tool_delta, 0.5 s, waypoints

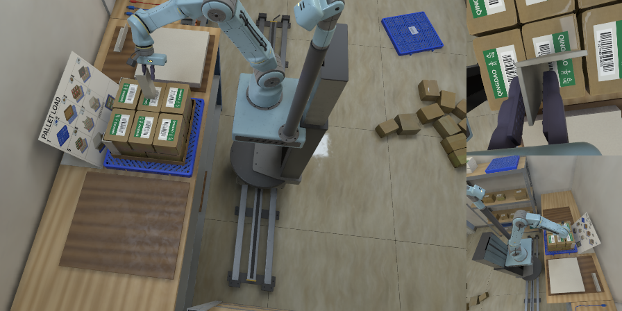R -329 1068 787, -6 86 -51, -99 0 12, 17. Base. Camera 1391, 0 92 39, 100 0 0

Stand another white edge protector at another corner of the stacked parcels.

R516496476500441500500 B500500500
